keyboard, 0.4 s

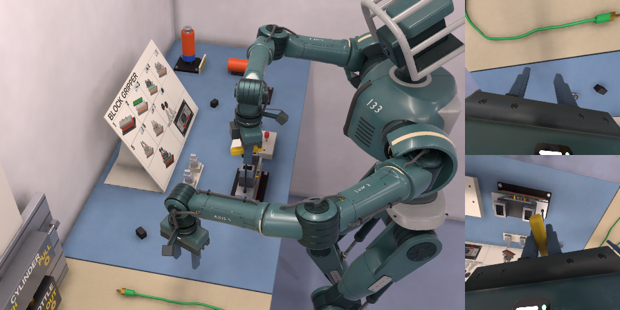R 53 946 1034, 0 100 0, 21 0 -98, 15. L -95 1070 795, 1 100 0, -84 1 55, 46. Base. Camera 1161, 1 67 74, 100 -2 0

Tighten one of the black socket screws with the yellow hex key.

R> f3 e52 x15
